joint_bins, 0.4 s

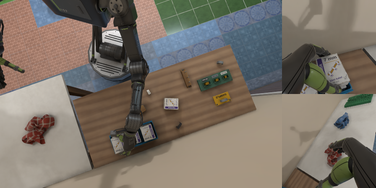R joints 68 54 -47 139 -136 88 -44, 471 -138 326, 52 69 -50, 74 -66 -14, 96, tips 15 -12 123, 21 106 124, 4 106 125, -13 107 122, -28 104 102. L joints 39 25 2 73 29 -66 37, 668 362 97, 33 -48 -81, -82 -57 0, 81, tips 15 0 125, 24 -97 127, 6 -94 125, -10 -43 56, -22 -42 50. Torso joints 418. Base. Camera 430 421 974, -7 -2 -100, -27 96 0

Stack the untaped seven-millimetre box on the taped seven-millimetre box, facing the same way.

128 128 128 128 128 128 128 255 128 128 128 128 128 128 128 128 128 128 128 128 128 128 128 121 124 128 118 128 145 123 175 127 131 128 128 128 128 129 126 128 128 128 128 128 128 128 128 128 128 128
